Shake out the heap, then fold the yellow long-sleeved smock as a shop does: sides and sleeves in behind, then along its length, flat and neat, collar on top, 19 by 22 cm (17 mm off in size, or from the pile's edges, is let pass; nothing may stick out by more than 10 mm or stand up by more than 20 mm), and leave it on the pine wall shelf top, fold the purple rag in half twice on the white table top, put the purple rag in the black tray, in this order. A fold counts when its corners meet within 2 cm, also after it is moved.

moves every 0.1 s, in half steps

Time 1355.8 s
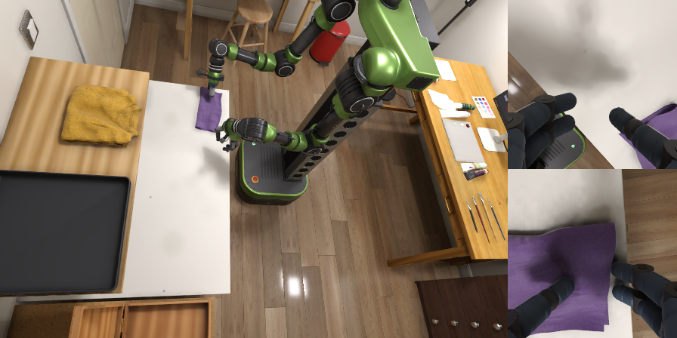C562 R529804490500600501502499600034t500474645i512526647m488526647e613766520 L544782407482598498425487565031t500525646i512477647m488477646e642769414

Rt500507498i500492498m500493498
R501506496t500516495i500486496m500486496
R501504496t500524490i500480493m500481494
R503502495t500524489i500480492m500481493
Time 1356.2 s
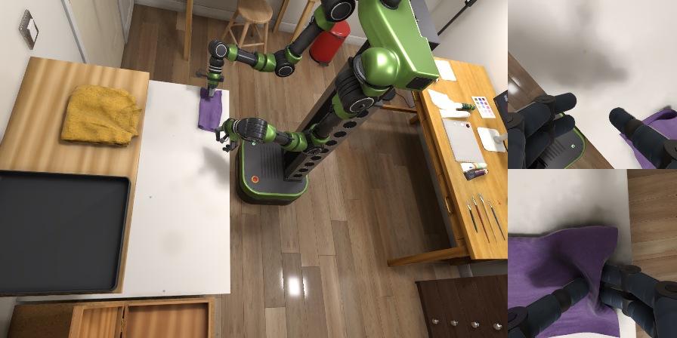C562 R529805489500600502502498600000t500493638i512510642m488511642e613766520 L543782407482598498425487565031t500525646i512477647m488477646e642769413

R503500495t500516493i500486495m500486495
R503498495t500506500i500493499m500493499 L502498501
R503500495t500503501i500495500m500496500
R500500494
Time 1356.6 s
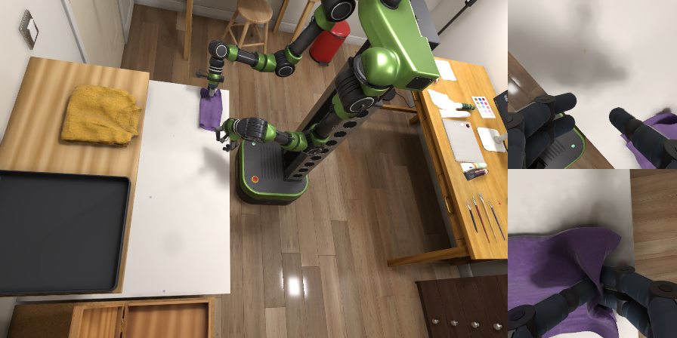C562 R529805488500600502502498600000t500496639i512508643m488509643e613766519 L544782407481598498425487565031t500525646i512477647m488477646e642769414

R500502494t500500501i500496500m500497500
Rt500497503i500499501m500499501
Rt500495503i500500501m500501501
R503504497t500495503i500501501m500502501
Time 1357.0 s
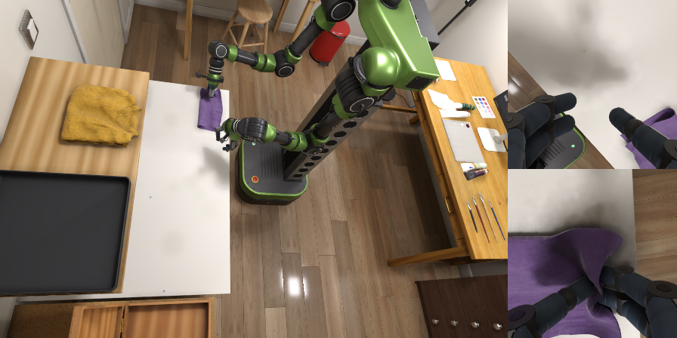C562 R529804488500600502502498600000t500492642i512508644m488509644e613765519 L544782407482598498425487565031t500525646i512477647m488477646e642769414

Rt500496503i500502502m500502502
Rt500496502i500503502m500502502
Rm500502502
hold
Rt500498501
Rt500497501i500502501m500501501
R503504497
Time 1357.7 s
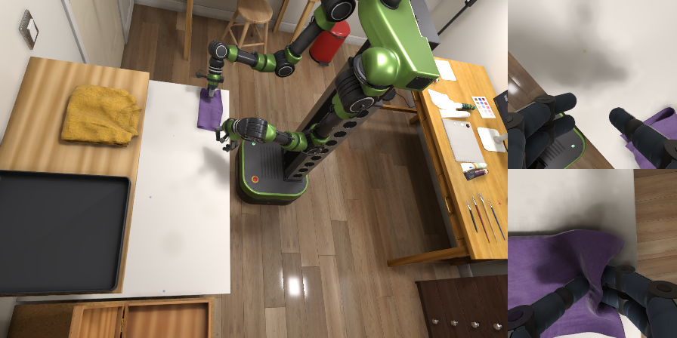C562 R529804487500600502502498600005t500489644i512510645m488512645e613765519 L544782407482598498425487565031t500525646i512477647m488477646e642769414

R503504495
R504504493t500498501i500502501m500501501
R504504491
R503506489
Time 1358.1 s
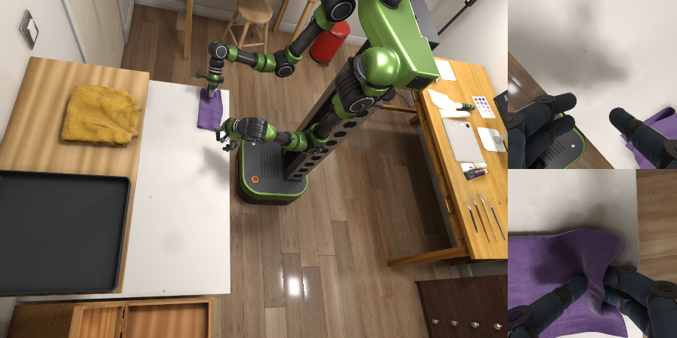C562 R529804487500600502502498600009t500487645i512512646m488514646e613765519 L544782408482598498425487565031t500525646i512477647m488477646e642769414

R503506489
R505506488
R505508488t500501500i500499500
R503508489t500509497i500493498m500491498
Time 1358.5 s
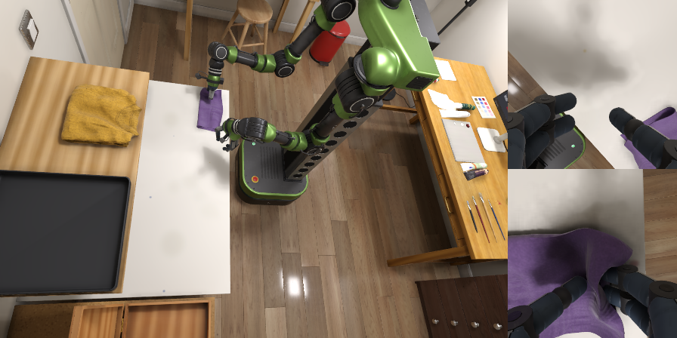C562 R529804485500600502502498600009t500487645i512513646m488513646e612765518 L544782408482598498425487565031t500525646i512477647m488477646e642769414

R504508491t500518491i500485494m500485494
Rt500525485i500477489m500477489
R504506493i500477489
Rt500517489i500480490
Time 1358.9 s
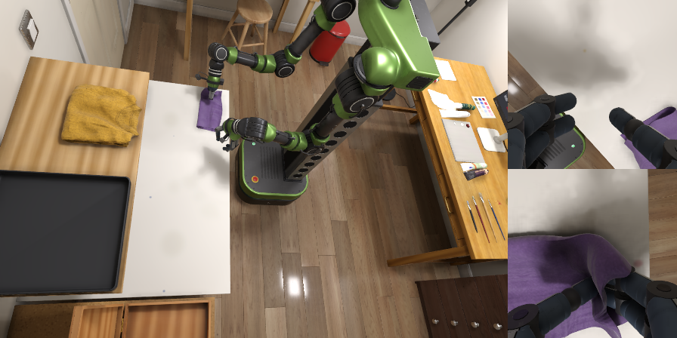C562 R529804484500600502502498600000t500497640i512509645m488508645e612765518 L544782408481598498425487565031t500525646i512477647m488477646e642769414

Rt500516491
R503506495
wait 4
R503504495
R503500495500500500500
R502494493502500499500
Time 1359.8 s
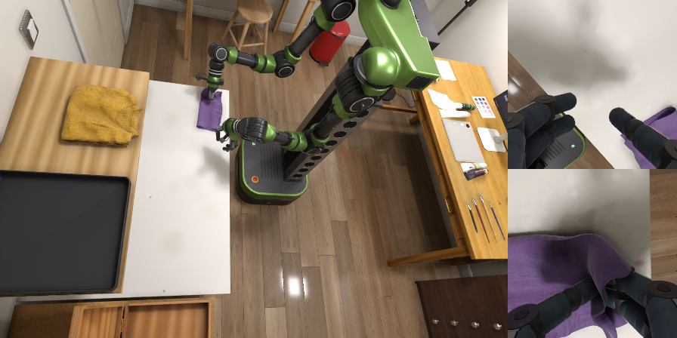C562 R529804484500600503502497600000t500498640i512509645m488508644e612765518 L544782408482598498425487565031t500525646i512477647m488477646e642769413

R502488493
R502482493504500501500
R503478495504500501500t500516490i500481491
R503478495504500501500
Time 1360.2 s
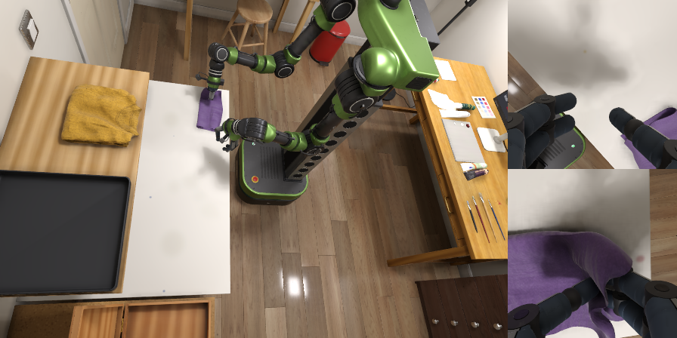C562 R529802483500600505502495600000t500498640i512508645m488506644e612765517 L543782407482598498425487565031t500525646i512477647m488477646e642769413

R501478496504500499500
R501482498504500499500m500483491
R501486498
hold
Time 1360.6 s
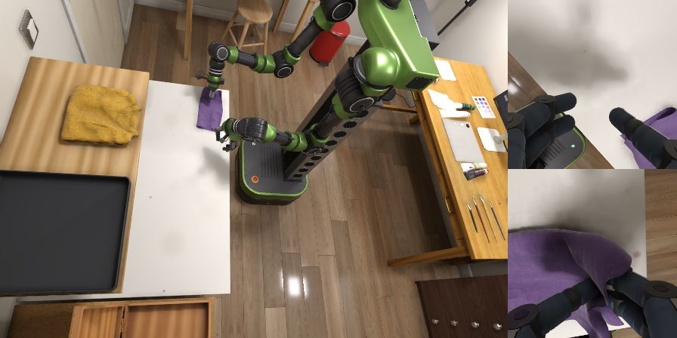C562 R529799482500600507502493600000t500497640i512507645m488506644e610765517 L543782407482598498425487565031t500525646i512477647m488477646e642769413

hold
hold
hold
R500496500502500501500
R501492498
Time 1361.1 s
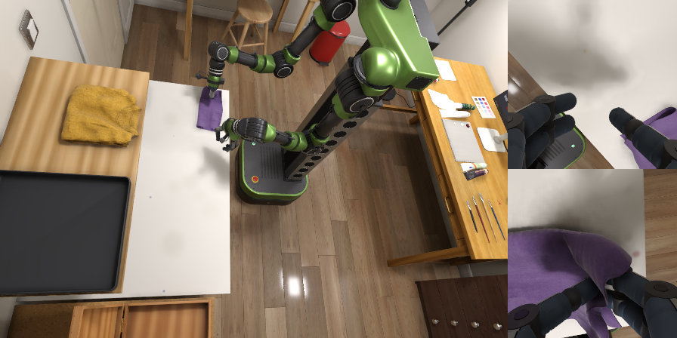C562 R529799482500600508502492600000t500497640i512507645m488506644e610765516 L543782407482598498425487565031t500525646i512477647m488477646e642769414

R500484494504500501500
R502478491506500500500
R501474487508500500500
R502472483511500501500
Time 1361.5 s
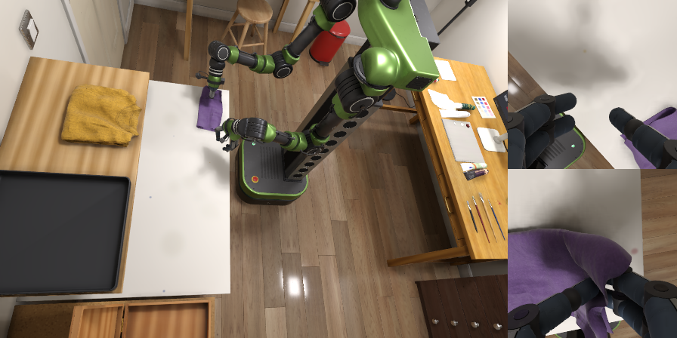C562 R529795481500599511502489599000t500497640i512507645m488506644e609764515 L543782407482598498425487565031t500525646i512477647m488477646e642769414

R502472479511500501500
R502472477511500501500t500517490
R501474475513500501500
R501474475515500500500
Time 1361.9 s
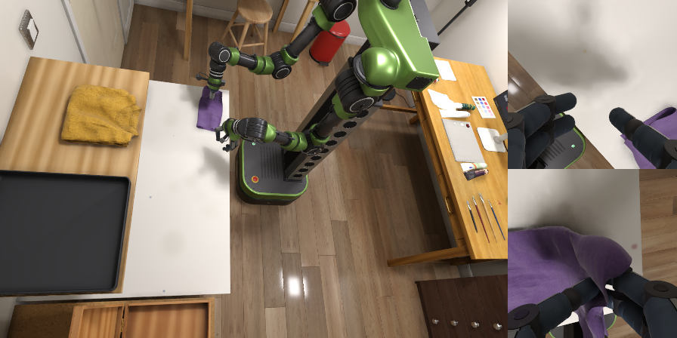C562 R529791477500598518502482598000t500497640i512507645m488506644e606763512 L543782407482598498425487565031t500525646i512477647m488477646e642769414

R500476471515500500500
R500478469515500500500
R501484466515500500500
R501488465515500500500
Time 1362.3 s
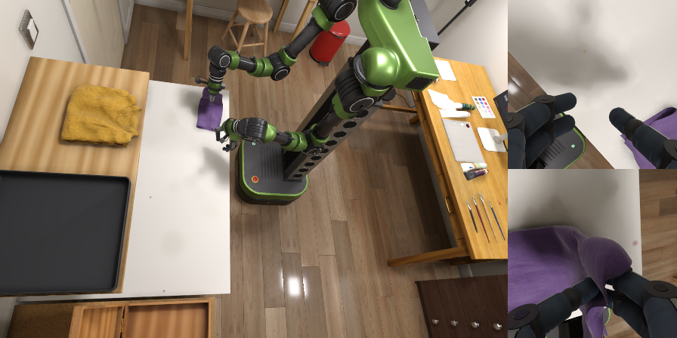C562 R529788472500596526502474596000t500497640i512507645m488506644e603761508 L543782407482598498425487565031t500525646i512477647m488477646e642769414

R501494465516500500500
R500498463517500502500
R500500463517500502500
R500502463517500502500i500481491
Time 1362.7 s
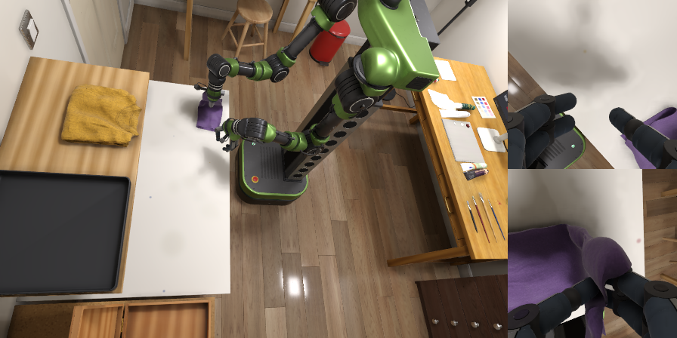C562 R529788466499593536502464593000t500497640i512507645m488506644e600759503 L543782407482598498425487565031t500525646i512477647m488477646e642769414

R500504463517500502500
R501506465517500502500
R501506466517500502500i500481490
R501508466517498502500
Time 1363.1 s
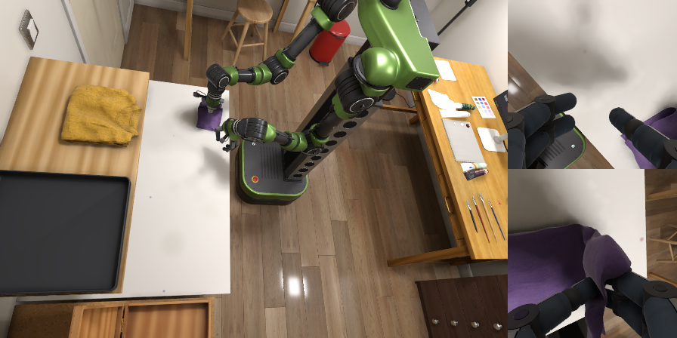C562 R528789460499589545503455589000t500497640i512507645m488506644e598756497 L543782407482598498425487565031t500525646i512477647m488477646e642769414

R502512468515500502500
R502516468515500500500
R502520468515500500500
R500520471515500500500
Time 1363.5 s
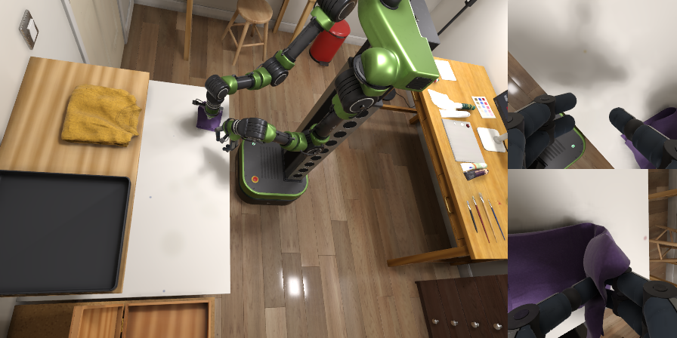C562 R528791455499585553502447585000t500497640i512507645m488506644e596753492 L544782407482598498425487565031t500525646i512477647m488477646e642769414

R500522471513500501500
R501522473511500501500
R501522473511500501500
R501522473511498501500
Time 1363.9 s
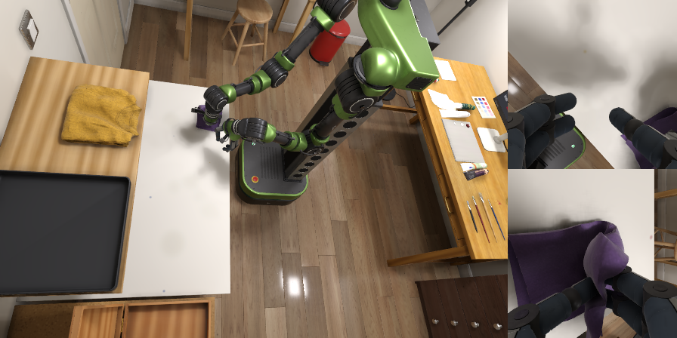C562 R528795450499581559503441581000t500497640i512507645m488506644e595750487 L543782407482598498425487565031t500525646i512477647m488477646e642769414

R502520477511498501500
R502518479509500502500
R502514485
R502510491502500501500
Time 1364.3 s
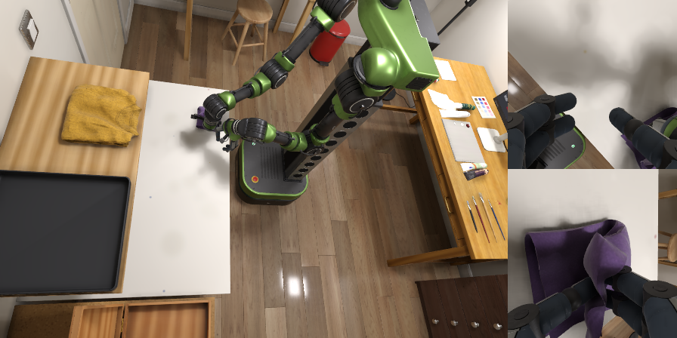C562 R528798446498578563503437578000t500497640i512507645m488506644e594748483 L543782407482598498425487565031t500525646i512477647m488477646e642769414

hold
R502502499
R502500501500500500500
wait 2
L501498498498502501500t500502500i500497500m500497500
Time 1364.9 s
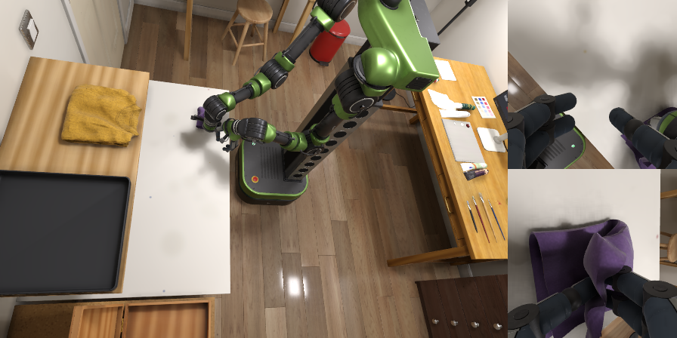C562 R528799446498578563503437578000t500497640i512507645m488506644e593747483 L543782407482598498425487565031t500525646i512477647m488476646e642769414

L502498493498504501500
L502498483498508501500m500498500
R500498500501502502500 L501498475498514501500
L501498465496518499500
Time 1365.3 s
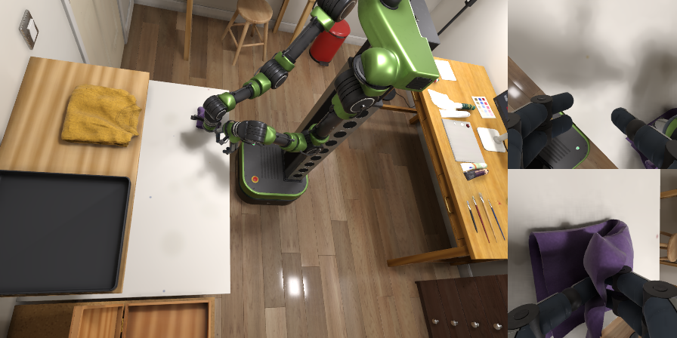C562 R528799446498578563503437578000t500497640i512507645m488506644e593747483 L544782404481598498428488569036t500527646i512474647m488474646e641769413

R501498498501504502500 L501498458494522500500
R501498498501504502500 L500500454494522500500
R501498498499504504500 L500500454496524499500
R501498498 L500498454496524499500
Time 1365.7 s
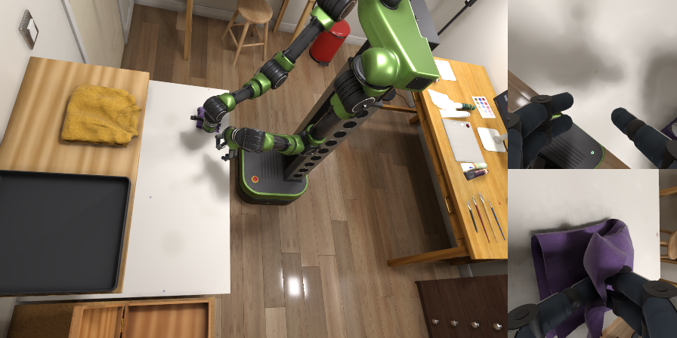C562 R528799445498577563506437577000t500497640i512507645m488506644e593747482 L543782396481598498438490578036t500527646i512474647m488474646e637769412

R501500498499502504500 L500498454494524500500
R501500496501504504500 L498498457494526500500
R501500496501504504500 L498498457494526500500
R500500494501506504500 L497498457494528500500
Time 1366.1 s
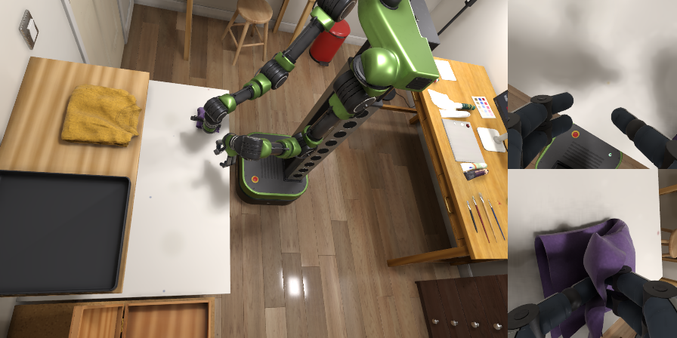C562 R528799444498577564509437577000t500497640i512507645m488506644e593747482 L543782389481598497450493586036t500527646i512474647m488474646e632768409

R500500494502506506500 L495498458494528500500
R502502491504506505500 L493498458494530500500
R501502489504506505500 L491498459494530500500
R501502489504506505500 L490498463494528500500
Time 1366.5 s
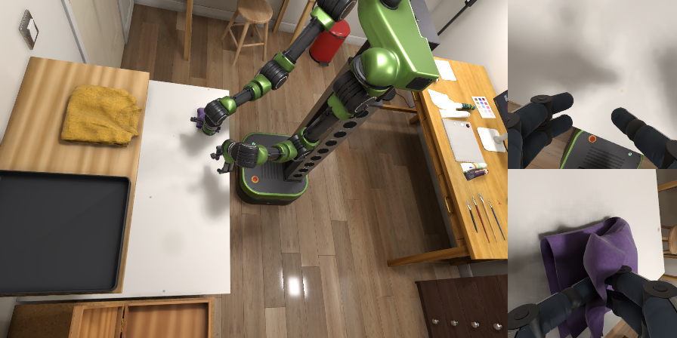C562 R527800442498576565513436576000t500497640i512507645m488506644e593745480 L541782382480598497465496594036t500527646i512474647m488474646e626767405

R500502492502506506500 L489498468494524500500
R500502494501504504500 L492500477496518501500
L494500485
R502500499 L496500495498506501500
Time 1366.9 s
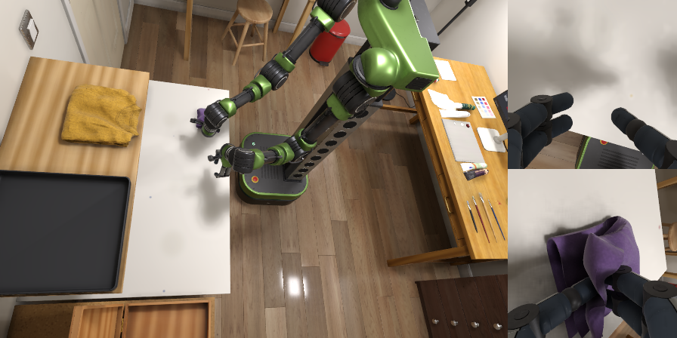C562 R527800441498575566516435575000t500497640i512507645m488506644e593744479 L539783377480598497475498597036t500527646i512474647m488474646e622766402

hold
hold
hold
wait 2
R501498498t500515492i500484492m500486493
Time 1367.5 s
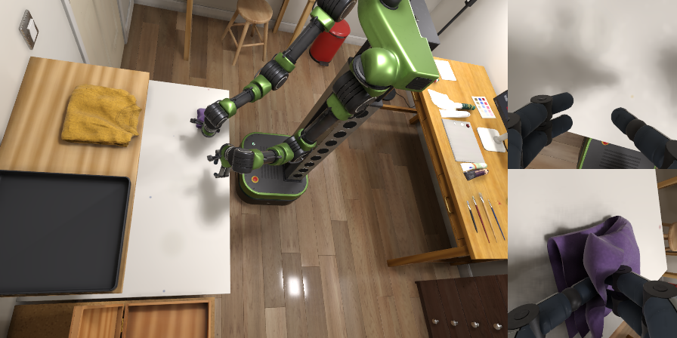C562 R527800441498575566516435575000t500497640i512507645m488506644e593744479 L539783377480598497476498597036t500527646i512474647m488474646e622766402

R500496494t500502499i500495497m500497498
R502496491t500488504i500508501m500510502
R501496489t500482505i500513502m500514503
R501496489t500481505i500514502m500515502
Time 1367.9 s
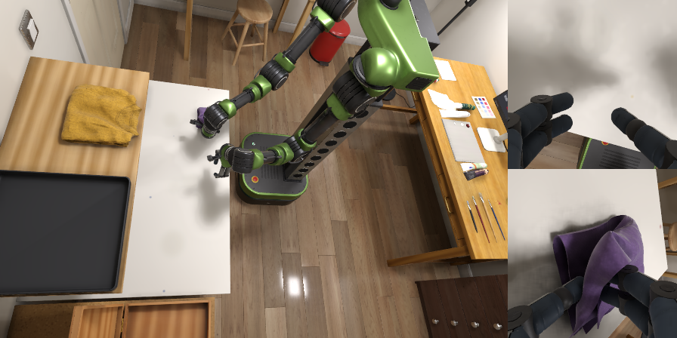C562 R527800439498575566516435575013t500485644i512515646m488515646e592743478 L539783377480598497476498597036t500527646i512474647m488474646e622766402

R499496490t500490502i500508501m500508501
R500496492t500497500
R500496492
R502496491
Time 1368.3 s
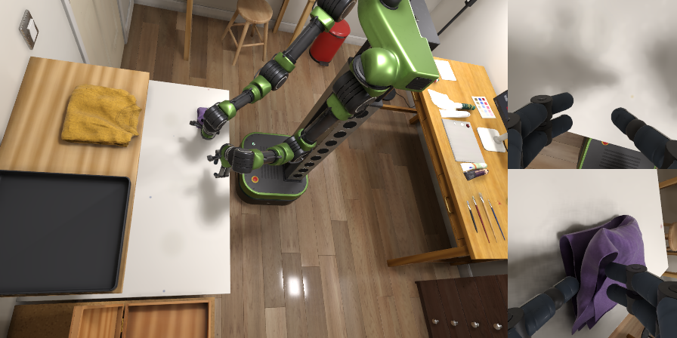C562 R527799438498575566516435575024t500479645i512520647m488520647e591742476 L539783377480598497476498597036t500527646i512474647m488474646e622766402

R501496489
R501496489
R501498489496500499500
R502498485491500498500
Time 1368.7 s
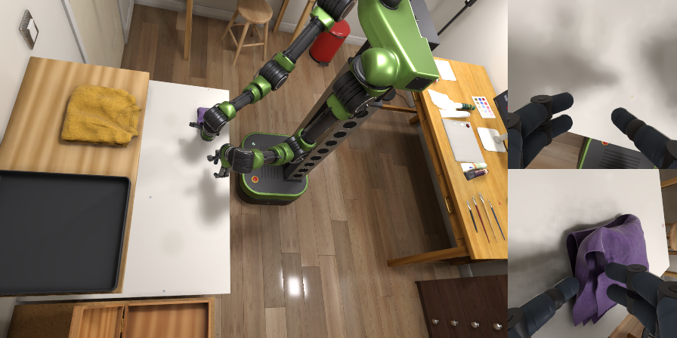C562 R527799435499576565516436575024t500479645i512520647m488520647e591740475 L539783377480598497476498597036t500527646i512474647m488474646e622766402

R500496479485498500500
R499496473483498498500
R501496473483498498500
R500496471482498497500
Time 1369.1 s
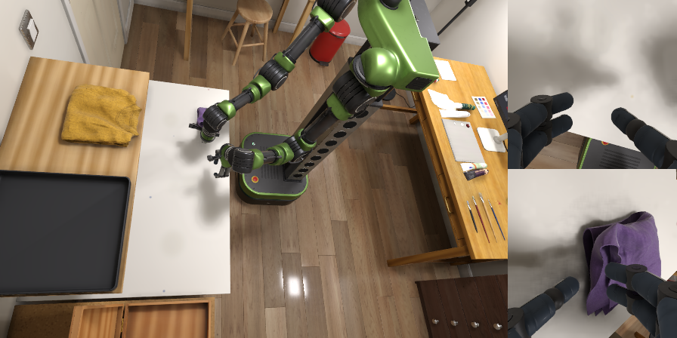C562 R527799431499582558514443581024t500479645i512520647m488520647e590740475 L539783377480598497476498597036t500527646i512474647m488474646e622766402

R500496471483498498500
R498496469487498499500
R500496469492498500500
R500494469
